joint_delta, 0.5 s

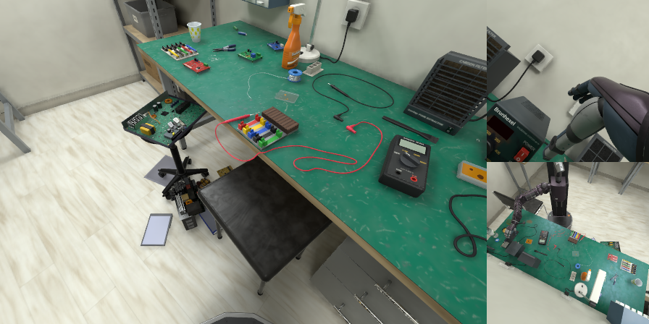R joints 68 67 -56 82 18 -35 61, 672 -450 164, 69 -22 -69, 65 -23 72, 81, tips 13 -10 103, 18 89 104, 3 90 105, -11 90 102, -24 88 86. Torso joints 452. Base. Head 24 47. Camera 144 46 422, 61 27 -75, 41 -91 0

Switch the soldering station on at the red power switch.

R500499500499500501500500i500500500r500500500 B501502513
